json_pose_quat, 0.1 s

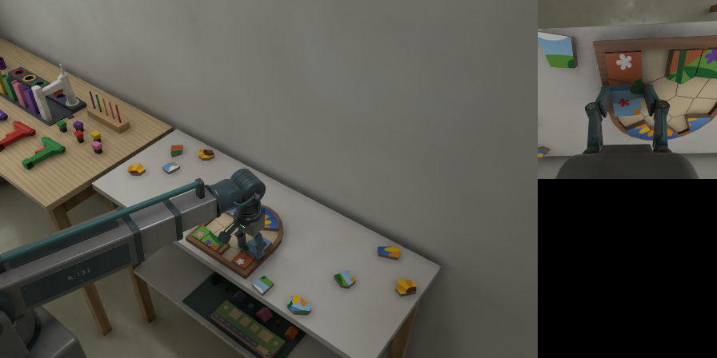R 644 -161 34, 0 0 -100, 0 100 0, 53. Base. Camera -45 -809 1116, 57 48 -66, 63 -78 -2
{"arm": {"position": [0.644, -0.161, 0.034], "rotation": [0.000, -0.001, 1.000, 0.002], "gripper": 0.053}, "base": [0.000, 0.000, 0.000]}

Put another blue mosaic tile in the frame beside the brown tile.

{"arm": {"position": [0.644, -0.161, 0.030], "gripper": 0.063}}
